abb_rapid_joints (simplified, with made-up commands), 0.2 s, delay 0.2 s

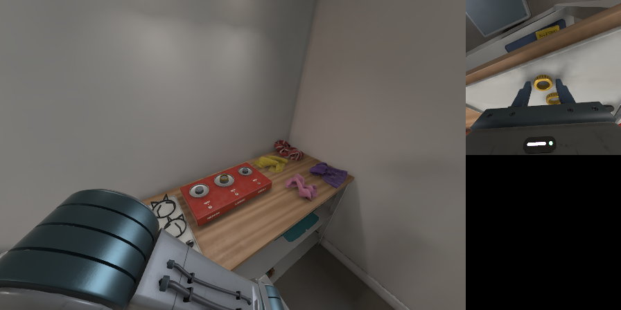R joints -68 26 -12 137 -52 17 122, 316 266 21, 33 -8 -94, 25 97 0, 50. Torso joints 535. Base. Camera 1 104 711, 74 -44 -51, -51 -86 0
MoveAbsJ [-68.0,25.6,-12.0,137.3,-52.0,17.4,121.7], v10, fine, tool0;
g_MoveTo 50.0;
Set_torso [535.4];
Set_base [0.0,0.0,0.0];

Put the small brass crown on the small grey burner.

MoveAbsJ [-66.7,24.1,-10.9,137.5,-50.8,18.5,119.8], v30, fine, tool0;
g_MoveTo 21.7;
